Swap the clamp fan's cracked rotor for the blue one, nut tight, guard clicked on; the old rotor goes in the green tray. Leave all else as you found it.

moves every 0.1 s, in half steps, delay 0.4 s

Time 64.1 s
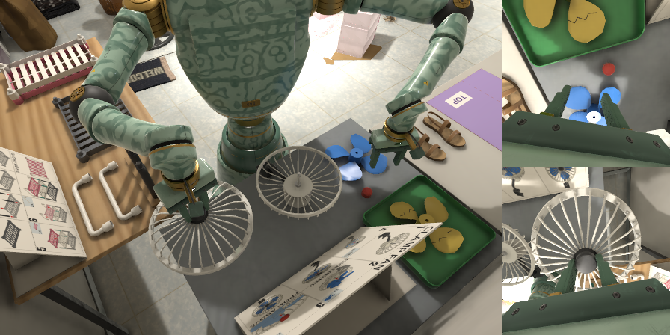C553 R460661343500600500421500438036e405621388 L581699401500600499400500491058e619619457

L478500541
L489500522
hold
hold
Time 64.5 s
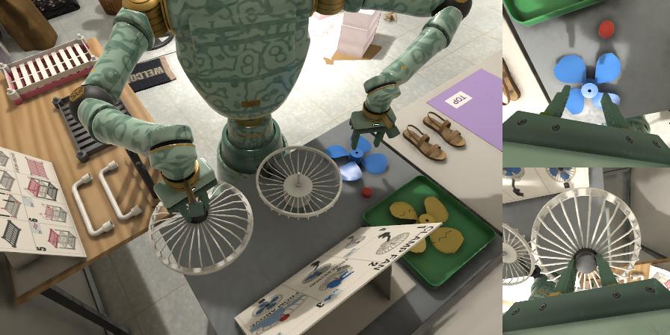C553 R460661343500600500421500438036e405621388 L571699418500600499400500491058e621619465

L500500500
hold
hold
hold
L499518494
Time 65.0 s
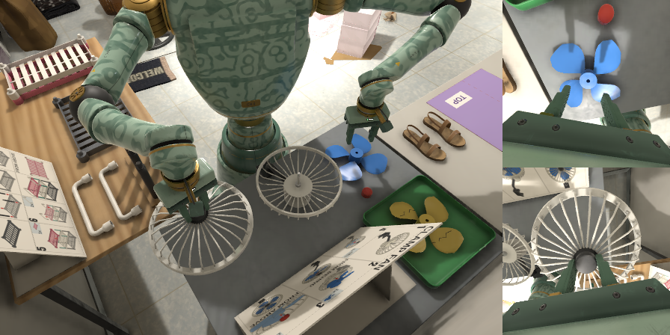C553 R460661343500600500421500438036e405621388 L569699422500600500400500491058e621619467

L498538489500502500496
L498548489
L499548492500500500500e492516474
L499542494
L501532498
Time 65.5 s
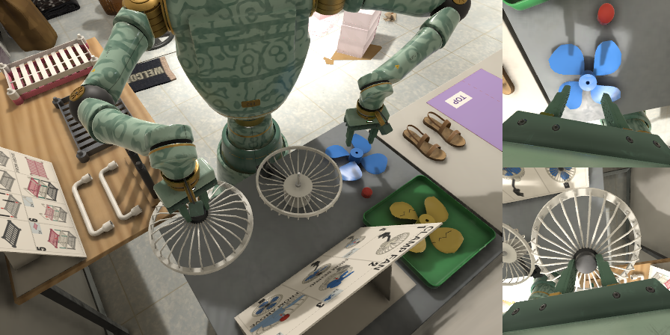C553 R460661343500600500421500439036e405621388 L569702421500600500400500491056e621620466

L500518503500500500500
hold
hold
L500498500500500500460
